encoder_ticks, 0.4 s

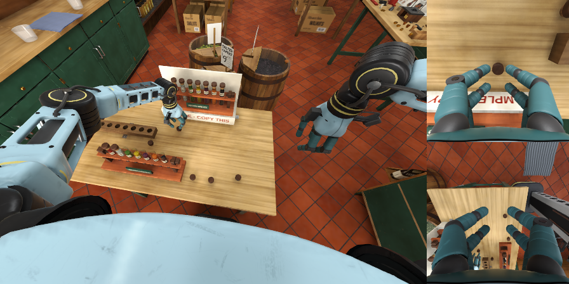R joints 119 63 -113 126 -78 85 61, 384 -221 312, 0 0 -100, -100 2 0, 30, tips 19 -23 131, 19 23 131, -19 23 131, -19 -23 131. L joints 74 34 -103 59 -91 64 117, 561 269 64, 0 0 -100, 0 100 0, 24, tips 18 20 131, 19 -20 131, -19 -21 131, -19 21 131. Torso joints 802. Base. Head 9 59. Camera 121 10 686, 50 8 -86, 16 -99 0
3404,2768,761,3484,1161,3017,2739,30,19,-23,131,19,23,131,-19,23,131,-19,-23,131,2890,2438,876,2724,1018,2778,3376,24,18,20,131,19,-20,131,-19,-21,131,-19,21,131,802,0,0,2048,2151,2724

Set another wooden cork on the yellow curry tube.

3404,2768,761,3484,1161,3017,2739,30,19,-23,131,19,24,131,-19,22,130,-19,-22,130,2844,2389,876,2634,1022,2747,3335,8,18,13,131,19,-10,131,-19,-14,131,-19,12,131,802,0,0,2048,2152,2724
